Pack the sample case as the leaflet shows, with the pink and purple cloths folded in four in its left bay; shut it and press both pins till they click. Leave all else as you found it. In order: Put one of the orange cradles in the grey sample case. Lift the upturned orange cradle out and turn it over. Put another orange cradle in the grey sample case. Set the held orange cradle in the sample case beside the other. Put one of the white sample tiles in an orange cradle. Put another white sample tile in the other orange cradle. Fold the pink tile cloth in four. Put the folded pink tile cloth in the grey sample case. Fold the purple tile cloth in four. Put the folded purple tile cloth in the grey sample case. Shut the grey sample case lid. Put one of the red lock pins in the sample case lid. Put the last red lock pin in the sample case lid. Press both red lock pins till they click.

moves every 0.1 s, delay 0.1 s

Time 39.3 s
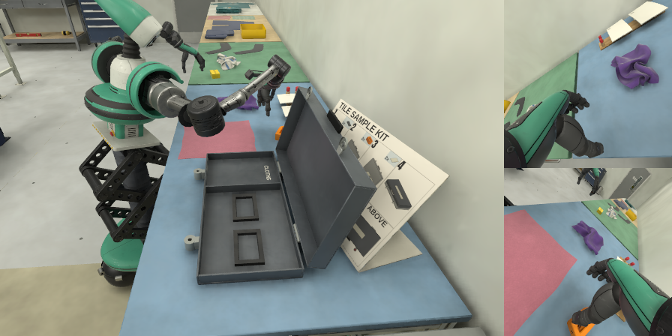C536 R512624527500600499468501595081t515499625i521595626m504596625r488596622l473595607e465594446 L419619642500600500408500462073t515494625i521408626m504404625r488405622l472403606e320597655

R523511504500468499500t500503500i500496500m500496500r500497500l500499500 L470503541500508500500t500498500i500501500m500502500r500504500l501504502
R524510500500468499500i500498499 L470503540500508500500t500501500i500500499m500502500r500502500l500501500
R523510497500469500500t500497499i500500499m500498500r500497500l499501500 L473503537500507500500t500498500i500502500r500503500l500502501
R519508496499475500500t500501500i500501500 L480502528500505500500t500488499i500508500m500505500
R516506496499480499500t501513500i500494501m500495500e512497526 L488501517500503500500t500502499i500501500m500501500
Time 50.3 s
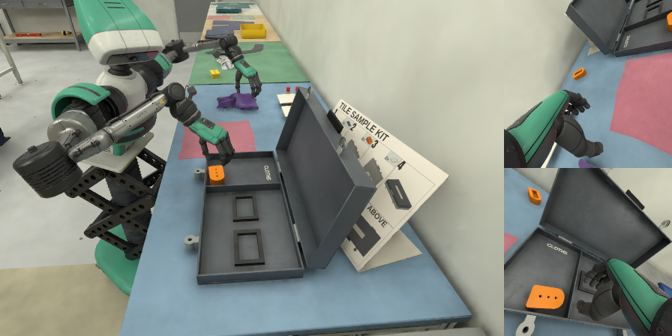C536 R470622431500600500598500481036t515521624i521572626m504572625r487573622l473575609e392590374 L493621562500600500421500562070t515496625i521411625m504411625r488410622l472408608e406593627

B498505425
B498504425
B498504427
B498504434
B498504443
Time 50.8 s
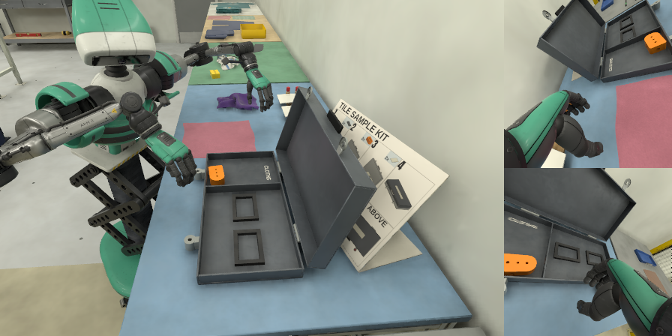C536 R446622409500600500590500455036t515521624i521572626m504572625r487573622l473575609e356590375 L504621528500600500441500581070t515496625i521411625m504411625r488410622l472408608e437593614

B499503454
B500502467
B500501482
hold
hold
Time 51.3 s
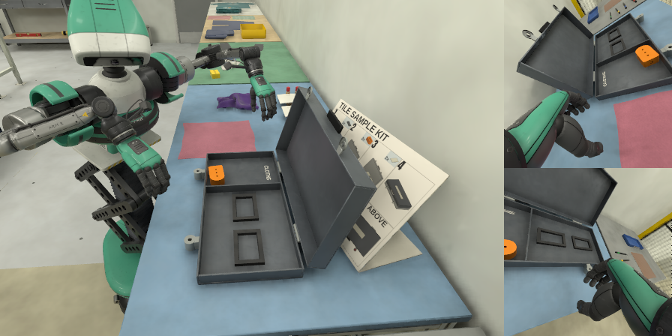C536 R434622401500600500583500445036t515521624i521572626m504572625r487573622l473575609e337590379 L506621512500600500451500587070t515496625i521411625m504411625r488410622l472408608e453593604

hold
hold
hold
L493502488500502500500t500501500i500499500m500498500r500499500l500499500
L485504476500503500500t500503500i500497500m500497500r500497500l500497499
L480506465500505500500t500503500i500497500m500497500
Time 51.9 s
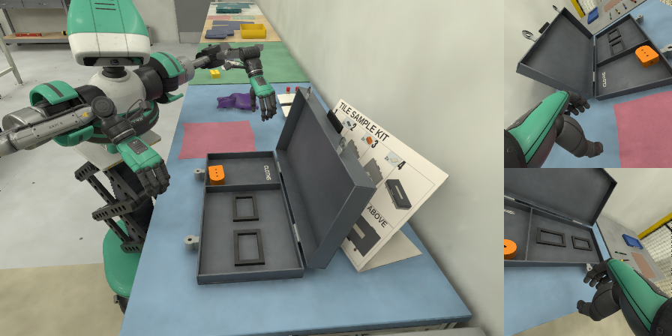C536 R434622401500600500583500445036t515521624i521572626m504572625r487573622l473575609e337590379 L505621512500600500451500587070t515496625i521411625m504411625r488410622l472408608e454594603

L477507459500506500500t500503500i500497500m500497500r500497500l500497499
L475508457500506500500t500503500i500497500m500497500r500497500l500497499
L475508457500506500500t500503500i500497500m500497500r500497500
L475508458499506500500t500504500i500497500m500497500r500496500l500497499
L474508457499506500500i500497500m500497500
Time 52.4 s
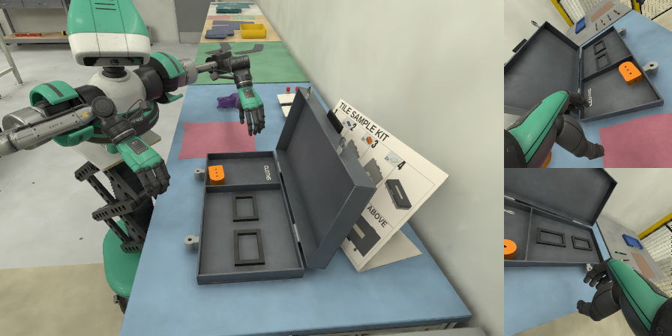C536 R434622401500600500583500445036t515521624i521572626m504572625r487573622l473575609e337590379 L493625490500600501461499592080t515501625i521405626m504405625r488405622l472404607e467598592

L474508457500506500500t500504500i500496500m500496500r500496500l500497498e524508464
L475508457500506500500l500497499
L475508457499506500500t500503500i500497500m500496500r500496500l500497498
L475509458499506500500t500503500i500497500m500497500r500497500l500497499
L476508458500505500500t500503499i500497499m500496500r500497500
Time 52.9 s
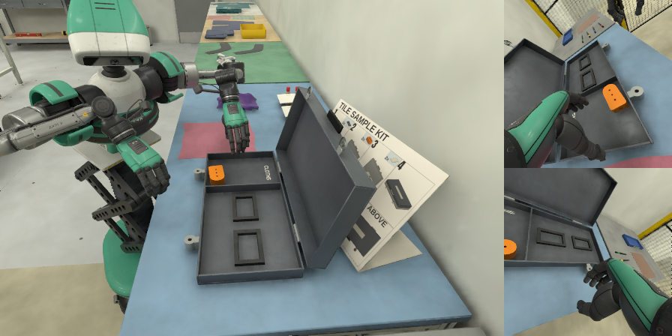C536 R434622401500600500583500445036t515521624i521572626m504572625r487573622l473575609e337590379 L480630466500600500472500596091t515507625i521400626m504400625r488399622l472400604e479603571

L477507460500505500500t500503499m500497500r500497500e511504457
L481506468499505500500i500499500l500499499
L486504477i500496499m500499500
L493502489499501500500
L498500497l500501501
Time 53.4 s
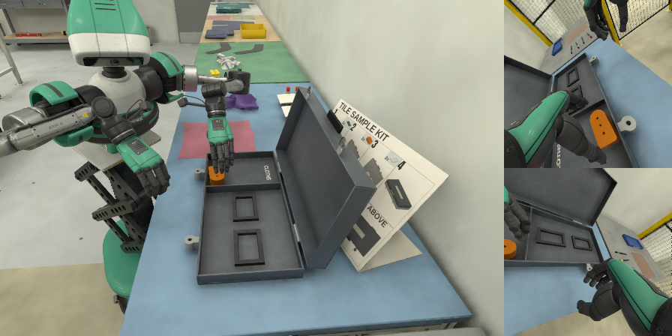C536 R434622401500600500583500445036t515521624i521572626m504572625r487573622l473575609e337590379 L469634448500600500480499598096t515510624i521397625m504396625r487395622l472398603e484606552

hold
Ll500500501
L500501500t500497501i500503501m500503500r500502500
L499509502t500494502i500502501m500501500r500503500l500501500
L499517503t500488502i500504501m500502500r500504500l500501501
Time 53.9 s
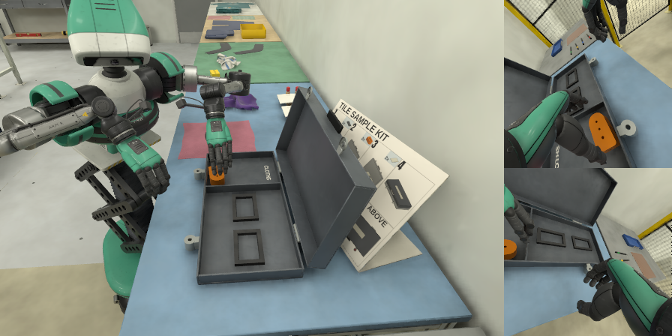C536 R434622401500600500583500445036t515521624i521572626m504572625r487573622l473575609e337590379 L469634447500600500480500598096t515510624i521396625m504397625r487396622l472399604e484606551

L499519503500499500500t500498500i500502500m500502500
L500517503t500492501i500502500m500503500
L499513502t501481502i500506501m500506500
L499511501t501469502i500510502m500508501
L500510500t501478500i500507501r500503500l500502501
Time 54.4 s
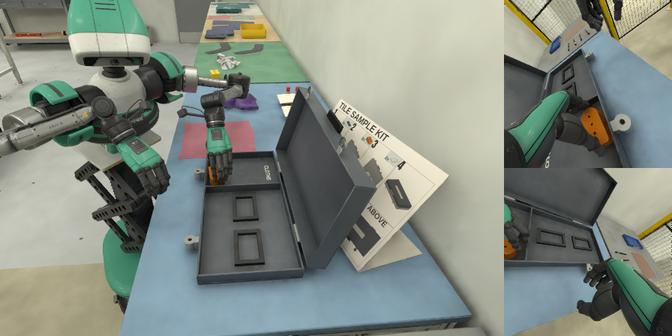C536 R434622401500600500583500445036t515521624i521572626m504572625r487573622l473575609e337590379 L469642448500600500479500598077t515496627i521407628m504401625r487400622l472400605e483610553

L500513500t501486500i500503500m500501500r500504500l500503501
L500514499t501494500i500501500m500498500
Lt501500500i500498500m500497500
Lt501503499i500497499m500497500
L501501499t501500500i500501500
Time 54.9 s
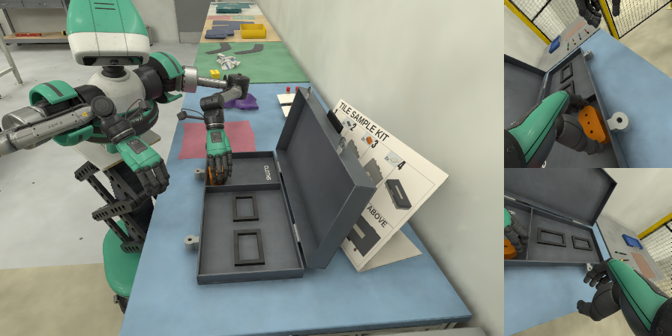C536 R434622401500600500583500445036t515521624i521572626m504572625r487573622l473575609e337590379 L468645448500600500479500598080t514497626i521402627m504402626r488403622l472403606e483611554

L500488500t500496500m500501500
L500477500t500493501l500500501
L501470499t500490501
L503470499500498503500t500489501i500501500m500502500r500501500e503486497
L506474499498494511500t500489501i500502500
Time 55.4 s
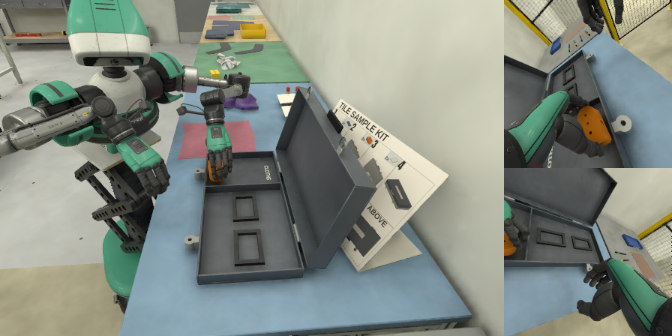C536 R434622401500600500583500445036t515521624i521572626m504572625r487573622l473575609e337590379 L469638448500600500479500598082t515500626i521403627m504402626r488403622l472403606e484609552

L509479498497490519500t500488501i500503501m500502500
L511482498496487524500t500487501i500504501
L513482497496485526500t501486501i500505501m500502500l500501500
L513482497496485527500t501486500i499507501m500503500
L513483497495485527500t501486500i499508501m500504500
